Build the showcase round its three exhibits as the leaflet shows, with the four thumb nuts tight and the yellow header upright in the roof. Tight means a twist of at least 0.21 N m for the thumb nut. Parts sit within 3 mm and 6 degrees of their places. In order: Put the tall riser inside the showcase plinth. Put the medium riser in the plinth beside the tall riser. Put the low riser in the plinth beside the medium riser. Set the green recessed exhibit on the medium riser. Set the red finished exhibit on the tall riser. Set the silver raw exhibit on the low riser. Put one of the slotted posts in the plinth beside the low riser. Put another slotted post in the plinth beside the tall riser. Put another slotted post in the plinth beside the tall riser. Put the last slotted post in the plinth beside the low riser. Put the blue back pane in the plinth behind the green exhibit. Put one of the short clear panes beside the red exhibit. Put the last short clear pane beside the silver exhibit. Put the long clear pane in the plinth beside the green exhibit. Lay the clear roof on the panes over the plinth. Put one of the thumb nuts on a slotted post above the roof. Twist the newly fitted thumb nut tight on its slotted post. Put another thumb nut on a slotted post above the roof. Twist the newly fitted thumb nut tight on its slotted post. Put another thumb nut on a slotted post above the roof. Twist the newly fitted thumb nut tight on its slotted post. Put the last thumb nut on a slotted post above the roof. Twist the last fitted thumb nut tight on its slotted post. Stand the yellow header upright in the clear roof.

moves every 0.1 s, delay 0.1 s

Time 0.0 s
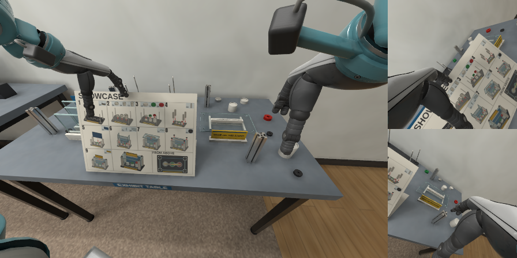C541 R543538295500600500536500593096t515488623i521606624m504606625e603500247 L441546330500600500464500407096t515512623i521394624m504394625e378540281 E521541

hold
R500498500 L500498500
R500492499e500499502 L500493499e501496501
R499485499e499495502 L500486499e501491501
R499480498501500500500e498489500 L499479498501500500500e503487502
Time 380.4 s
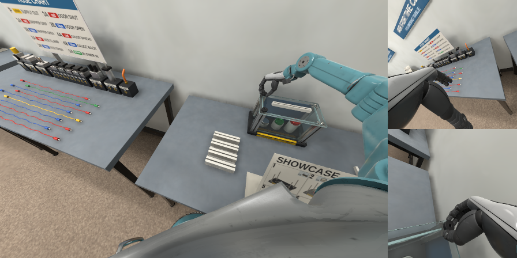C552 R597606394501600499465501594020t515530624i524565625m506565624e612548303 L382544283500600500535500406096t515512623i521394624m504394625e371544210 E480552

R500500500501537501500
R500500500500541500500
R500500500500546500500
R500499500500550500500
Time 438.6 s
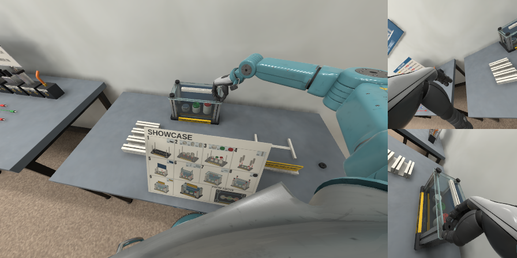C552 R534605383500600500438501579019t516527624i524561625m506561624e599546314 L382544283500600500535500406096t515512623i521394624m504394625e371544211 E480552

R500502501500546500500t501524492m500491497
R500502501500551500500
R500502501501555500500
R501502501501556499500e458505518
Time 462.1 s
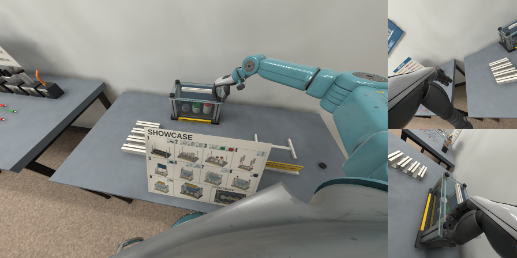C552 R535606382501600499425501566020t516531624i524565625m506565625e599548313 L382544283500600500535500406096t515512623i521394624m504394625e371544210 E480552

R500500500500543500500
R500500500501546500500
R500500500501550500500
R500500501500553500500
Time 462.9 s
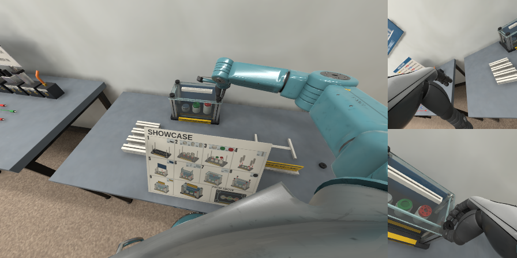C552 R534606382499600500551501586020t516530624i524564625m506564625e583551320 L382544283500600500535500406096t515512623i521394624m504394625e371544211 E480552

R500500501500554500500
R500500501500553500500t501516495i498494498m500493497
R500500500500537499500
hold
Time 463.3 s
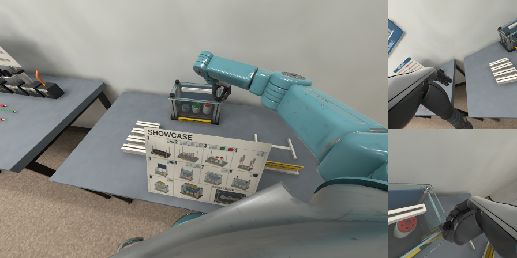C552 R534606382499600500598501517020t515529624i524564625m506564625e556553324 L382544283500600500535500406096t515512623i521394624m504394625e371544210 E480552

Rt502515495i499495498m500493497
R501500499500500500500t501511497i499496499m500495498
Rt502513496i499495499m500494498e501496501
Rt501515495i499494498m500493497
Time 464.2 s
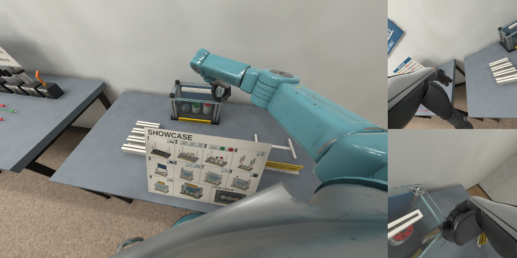C552 R534606382500600500599500511020t515529624i524565625m507564625e556552324 L382544283500600500535500406096t515512623i521394624m504394625e371544210 E480552

R500500501500470500500t500499500i500502500m500502500
R500500500500453500500t500499500i500503500m500503500
R501500499500446500500t500498500i500503500m500503500
R501500498500445500500t499495500i500505500m500506500e556493489
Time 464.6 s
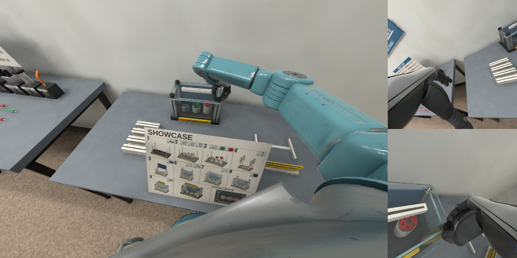C552 R534606382500600500583500556026t516526624i524567625m507567625e573553323 L382544283500600500534500406096t515512623i521394624m504394625e371544210 E480552

R500500499500444501500t499494500
R500500500499444501500t499496500i500503500
R501501500499444501500
R500499500500446501500i500501500e534492484
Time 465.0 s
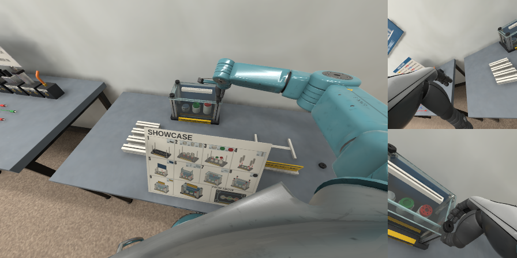C552 R534606382501600500527500596036t515521624i524571625m507572625e589551318 L382544283500600500534500406096t515512623i521394624m504394625e371544210 E480552

R500499500500450501500
R500499501500454501500e514491493
R500500501500457501500
R501499502500460501500
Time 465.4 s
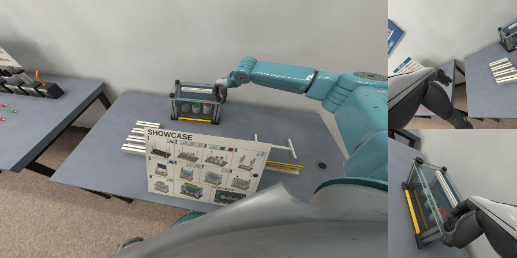C552 R535606382501600499449501586037t515521624i524572625m507573625e600547313 L382544283500600500534500406096t515512623i521394624m504394625e371544210 E480552

R501499502500461501500
R500499502500460501500
R499500501500458501500
R499500501500458501500
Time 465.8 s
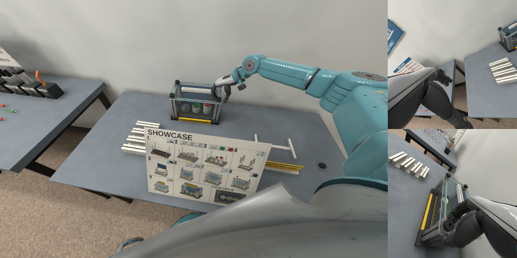C552 R535606382501600499414501552037t515521624i524572625m507573625e597549314 L382544283500600500535500406096t515512623i521394624m504394625e371544210 E480552

R499500501500460500500
R500500501501462500500
R499499500501469500500
R499500499500483500500
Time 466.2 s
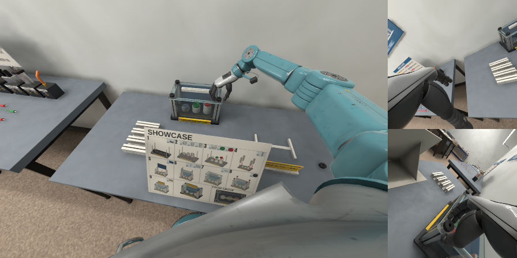C552 R535606383500600500400500496037t515521624i524572625m507573625e581551321 L382544283500600500535500406096t515512623i521394624m504394625e371544210 E480552

R500500500500495499500
hold
hold
Rt500503500i500498500m499498500
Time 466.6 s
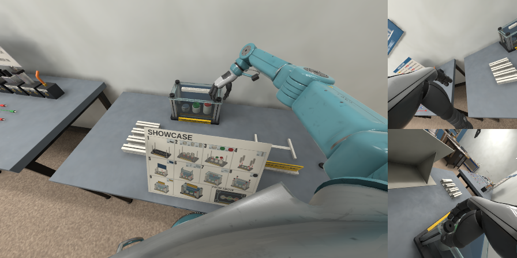C552 R535606382499600500402499481037t515521624i524572625m507573625e574551323 L382544283500600500534500406096t515512623i521394624m504394625e371544210 E480552

Rt500508500i500492500m499492500
R501499500500501500500t500502500i500499500m500499500
Rt501508499i500497500m500496499
R500500500500501500500t500503500i500496500m500496500
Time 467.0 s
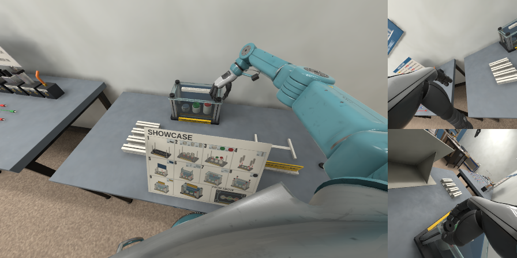C552 R535606383500600500402500482027t515526624i524568625m506568625e574551323 L382544283500600500534500406096t515512623i521394624m504394625e371544210 E480552

R500500500500501500500t500504500
R500500500500504500500t500503500i500499500m500501500
R501501500500508500500t500505499i499497499m500498499
R501501500500521499500t501511497i499494498m500495498
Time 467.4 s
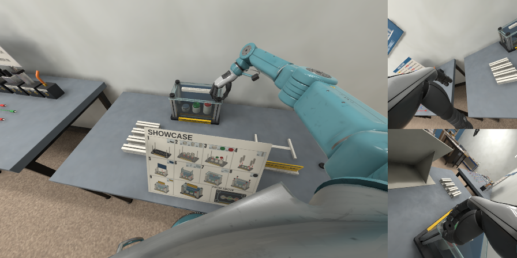C552 R535606382500600500401500485023t515529624i524566626m506566626e576551322 L382544283500600500535500406096t515512623i521394624m504394625e371544210 E480552

R501501500500534499500t502516495i499490497m500491497
R501500500500541500500e546495481
R501500500501542501500t502516495i498490497m499491496
R501500500501542501500
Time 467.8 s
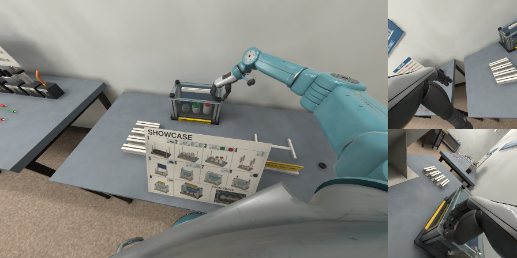C552 R535606382501600500404501526020t515531624i525566625m507566625e591551317 L382544283500600500534500406096t515512623i521394624m504394625e371544210 E480552

R500500500500541501500m500491497
R500500500500540501500
R500500500500540500500
R500500500500542500500
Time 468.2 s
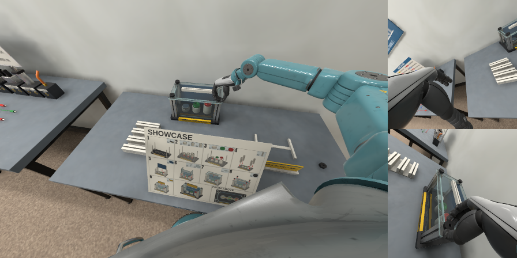C552 R535606382500600499440501580020t515531624i524566625m507565625e600547313 L382544283500600500535500406096t515512623i521394624m504394625e371544210 E480552

R500500500501545500500
R500500500501549500500
R500500501500553500500
R500500501500555500500
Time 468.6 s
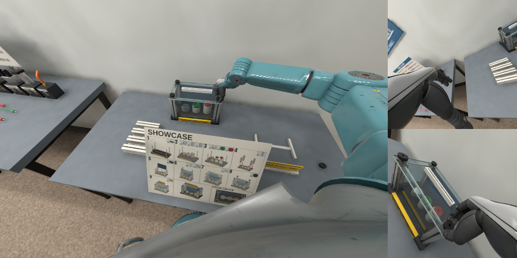C552 R534606382500600500492500600020t516531624i524566625m507565625e596549315 L382544283500600500535500406096t515512623i521394624m504394625e371544210 E480552

R500500501501555500500e456506517
R500500501500555500500
R500499501500554500500
R500500501500554499500
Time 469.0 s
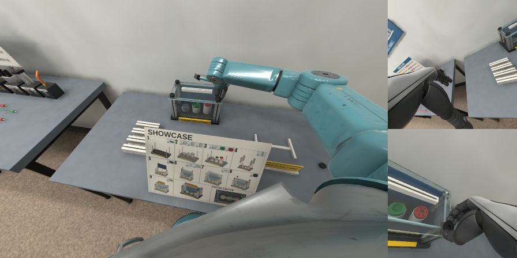C552 R534606382499600500566501576020t515530624i524565625m507564625e579552322 L382544283500600500535500406096t515512623i521394624m504394625e371544211 E480552

R501500501500554499500
R501499500500539499500
R501500500500518499500
R501500500500504500500
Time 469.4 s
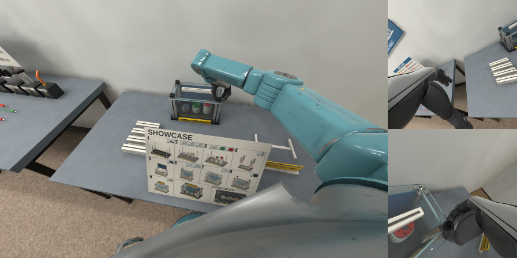C552 R534606382500600500599500515020t515530624i524564625m507564625e557553324 L382544283500600500535500406096t515512623i521394624m504394625e371544210 E480552

hold
hold
R501500500500498500500t502512497i499495499m499496498
R501500500500494500500t500503500i500499500m500499500e508497501
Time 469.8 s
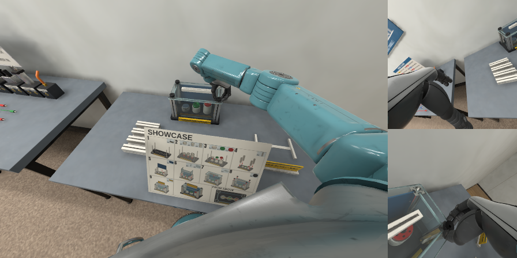C552 R534606382500600500599500511020t515529624i524564625m507564625e555553324 L382544283500600500534500406096t515512623i521394624m504394625e371544210 E480552

R501500500500477500500t500499500i500501500m500501500
R501500500500459500500t500499500i500501500m501502500
R501500500500448500500t500499500i500502500m500502500
R501501499500444500500t499499500i500503500m500503500e556493491
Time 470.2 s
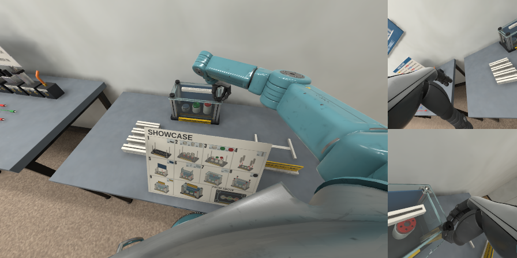C552 R534606383500600500592500540024t516527625i524565625m507566625e566553324 L382544283500600500534500406096t515512623i521394624m504394625e371544210 E480552

R501501498499443500500t499495499i500506500m500506500
R500500498499444500500t499495499
R500500499499444501500t499495499
R500500499499444501500t500498500
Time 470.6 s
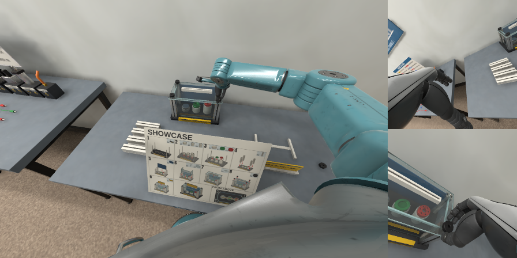C552 R534606382501600500527500596035t515522624i524571625m507572625e591550317 L382544283500600500534500406096t515512623i521394624m504394625e371544210 E480552

R500500499500447501500e530491485
R500500499500451501500t500501500
R500499499500455501500t500501500e511493494
R500499500500457501500
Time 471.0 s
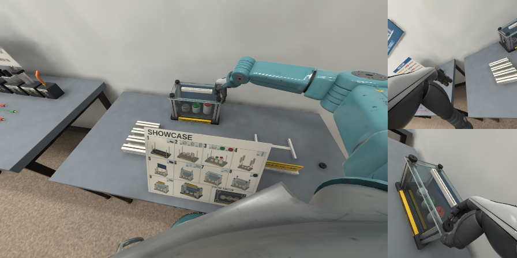C552 R535606382501600499463501593036t515520624i524572625m507572625e599548313 L382544283500600500534500406096t515512623i521394624m504394625e371544210 E480552

R500499501501459501500
R500500501500460501500
R499500501500459501500
R499500501500458501500
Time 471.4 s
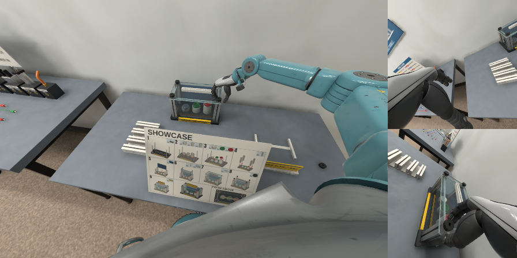C552 R535606382501600500417501556036t515521624i524572625m507572625e598548314 L382544283500600500535500406096t515512623i521394624m504394625e371544210 E480552

R499500500500459501500
R500500500500462500500
R500500500501465500500
R499500500501477500500
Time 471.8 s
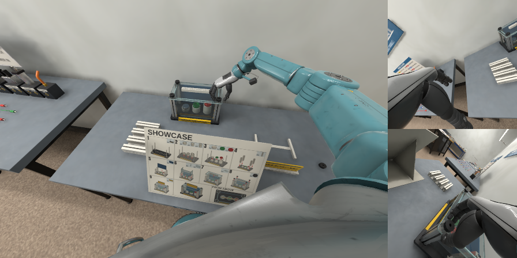C552 R535606383499600500400499496036t515521624i524572625m507572625e579551322 L382544283500600500535500406096t515512623i521394624m504394625e371544210 E480552

hold
hold
R502500500
R501500500500500499500
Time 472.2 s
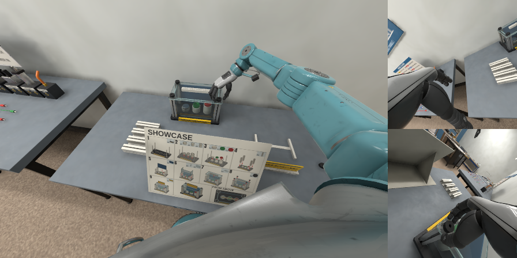C552 R534606382499600500402499482036t515521624i524572625m507572625e575551323 L382544283500600500534500406096t515512623i521394624m504394625e371544210 E480552

Rt500504500i500496500m500495500
Rt500510500m500490500
R500500501500501500500i500495500m500495500
Rt500503500i500495500m499500500
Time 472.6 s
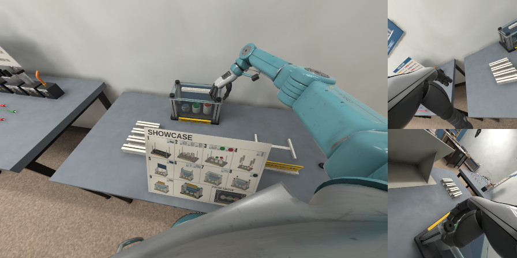C552 R535606382500600500402500482026t515527624i524568625m507567626e574551323 L382544283500600500535500406096t515512623i521394624m504394625e371544210 E480552

Rt500498500i500495500
R501500500500501500500t500502499i500499499m500497499
R501500500500502500500t501508498i499497498m500494498
R501500500500505500500t501511497i499496498m500493498
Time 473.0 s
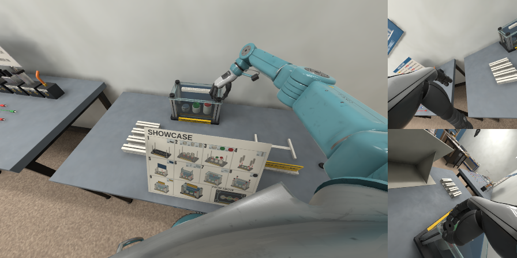C552 R535606383500600500401500483024t515528624i524566626m506567625e575551323 L382544283500600500535500406096t515512623i521394624m504394625e371544210 E480552

R501500500500513500500t501511498i499494499m500493498
R501500500500527499500t501512497i499493499m500492498
R501500500500537500500t501514496i499492498m499491497e546498483
R501500500500541501500t501515496i498491498m499491497
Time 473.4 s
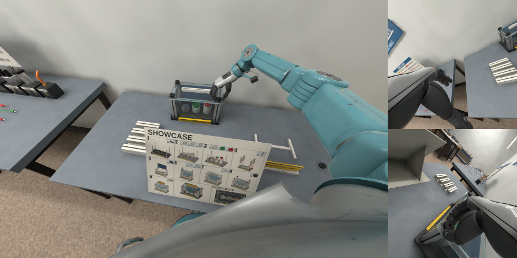C552 R535606383501600500400501503020t515531624i524567625m507566625e584552320 L382544283500600500534500406096t515512623i521394624m504394625e371544210 E480552

R501500500500542501500
R501500500500542500500
R500500500500541500500
R500501500501540501500
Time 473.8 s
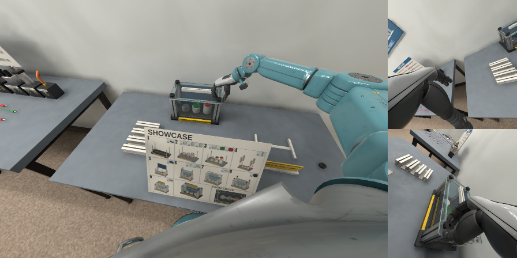C552 R535606382501600499419501558020t516531624i524566625m506565625e598549314 L382544283500600500535500406096t515512623i521394624m504394625e371544210 E480552

R500501500501540500500
R500500500500543500500
R500500501500547500500
R500500501501551500500
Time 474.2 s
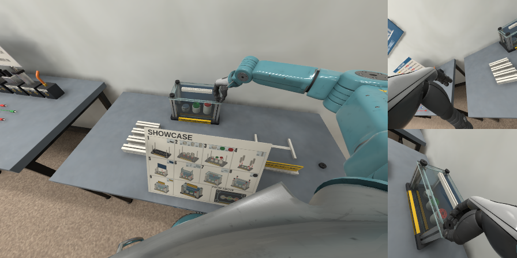C552 R534606382501600499465501594020t516531624i524566625m506565625e599548314 L382544283500600500535500406096t515512623i521394624m504394625e371544210 E480552

R500500501501554500500
R500500501501555500500e461504517
R500500501500555500500t500516494
R501500502500555500500
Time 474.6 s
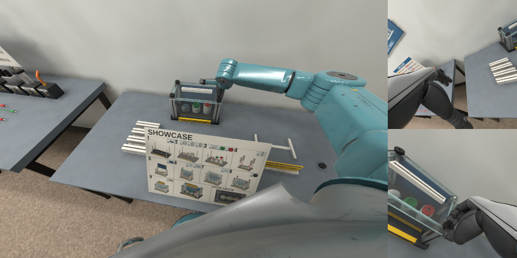C552 R534606382500600500547500588020t516530624i523565625m506564625e582551321 L382544283500600500535500406096t515512623i521394624m504394625e371544210 E480552

R501500501500554500500i499494498m500493497
R501500501500554499500
R501500500499550499500
R500500500500531499500
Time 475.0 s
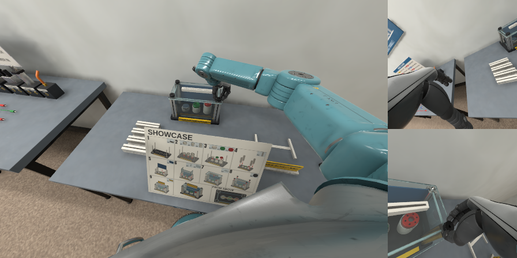C552 R534606382499600500593501538020t514529624i523564625m506564625e565553324 L382544283500600500535500406096t515512623i521394624m504394625e371544210 E480552

hold
Rt502514496i500496499m500495498
Rt501512497i500497499
R501500500t501513496i500496499
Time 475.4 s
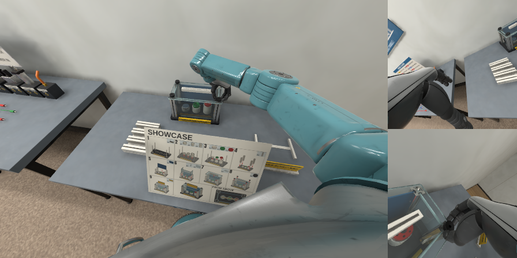C552 R534606382500600500599500511020t514529624i524565625m506564625e555553324 L382544283500600500534500406096t515512623i521394624m504394625e371544210 E480552

Rt501506498i499498499m500497499
R501500500500498500500t500500499i499500500m500499500
R501500501500484500500t500499500i500501500m500501500e520497501
R501500500500463500500t500499500i500502500m500502500
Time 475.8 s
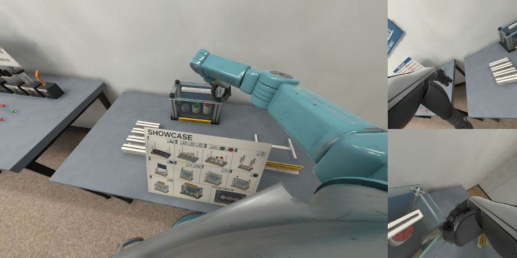C552 R534606382500600500599500514022t514528623i523565625m506565625e556553324 L382544283500600500535500406096t515512623i521394624m504394625e371544210 E480552

R501500499499450501500t500499500i500503500m500503500
R501500499499445501500t499498500i500504500m500504500
R501500499500444500500t500496500i500504500m500505500e554493488
R500500499500444500500t500495500i500504500m500504500
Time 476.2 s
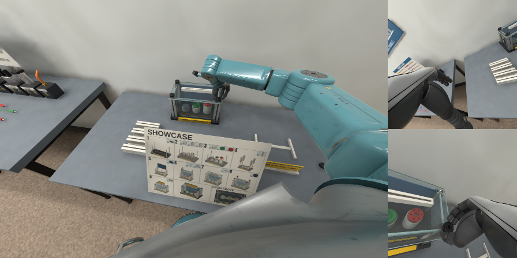C552 R535606383500600500558499581030t514524624i524569625m506569625e581551321 L382543283500600500534500406096t515512623i521394624m504394625e371544210 E480552

R500500499499444501500m500503500
R500500499499444501500t501498500
R500500499500446501500t501500500e532492484
R499500499500450501500
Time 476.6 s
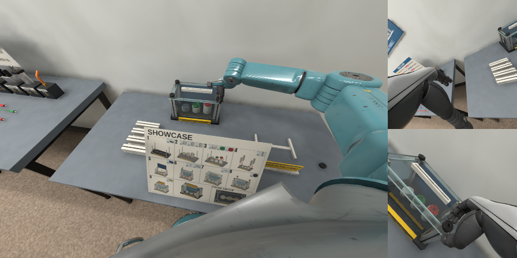C552 R535606382501600499493501600036t515521624i524572625m506572625e594549316 L382544283500600500534500406096t515512623i521394624m504394625e371544210 E480552

R500500500500454501500e513491493
R500499501500457501500
R500498502500460501500
R500499501500460501500
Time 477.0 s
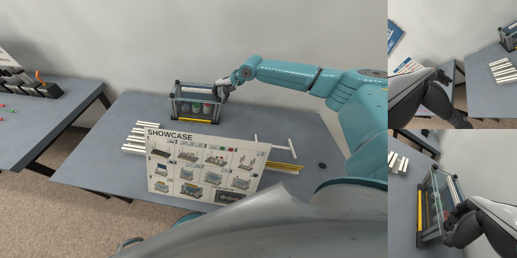C552 R535606382501600499434501575036t515521624i524572625m506572625e600546313 L382544283500600500534500406096t515512623i521394624m504394625e371544210 E480552

R500500501500459501500
R499500501501458501500
R499500501500459501500
R499500500500461500500
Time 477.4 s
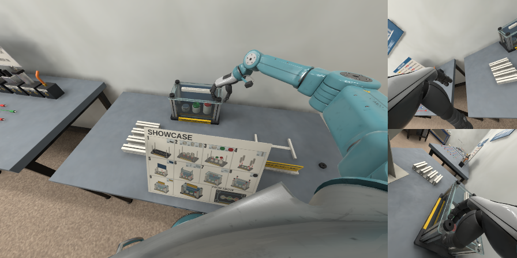C552 R535606383500600500404500526036t515521624i524572625m506572625e593550316 L382544283500600500535500406096t515512623i521394624m504394625e371544210 E480552

R499500500500463500500
R499500500501473500500
hold
R501500500500497499500
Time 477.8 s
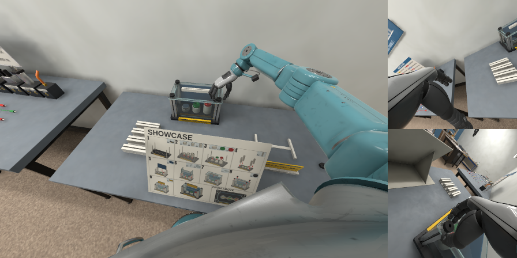C552 R535606382499600500402499482036t515521624i524572625m506572625e575551323 L382544283500600500535500406096t515512623i521394624m504394625e371544210 E480552

hold
hold
Rt500502500i500498500m500497500
Rt500508500i500493500m500492500
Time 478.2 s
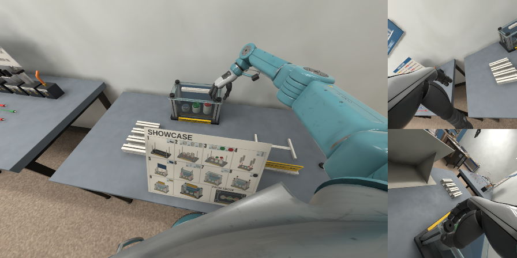C552 R535606382499600500402499481036t515521624i524572625m506572625e574550323 L382544283500600500534500406096t515512623i521394624m504394625e371544210 E480552

R500500500500501500500t500501500i500501500m501500500
Rt500506499i500498500m500498499
R500500500500501500500t500501500i500497500m500496500
R500500500500502500500t500502501i500496501m500496501
